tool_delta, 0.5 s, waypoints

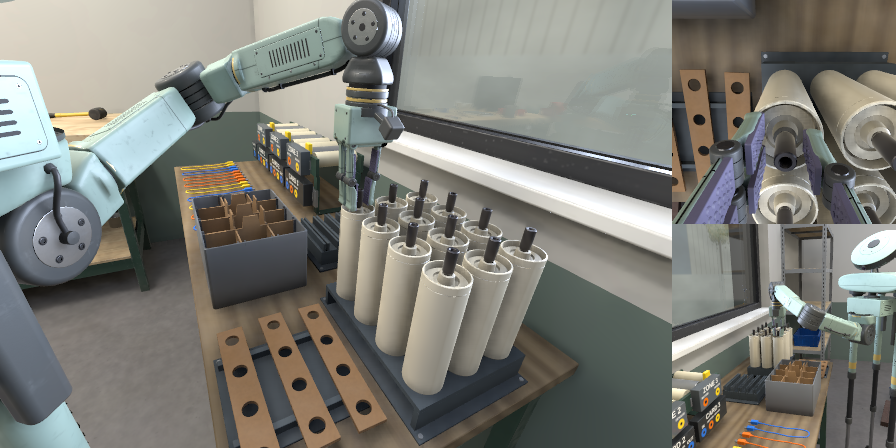R 48 196 513, 0 100 0, 89 0 45, 28. Base. Camera 403, 2 44 90, 100 -5 0

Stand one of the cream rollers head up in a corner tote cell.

R500500500500500500472 B500500501
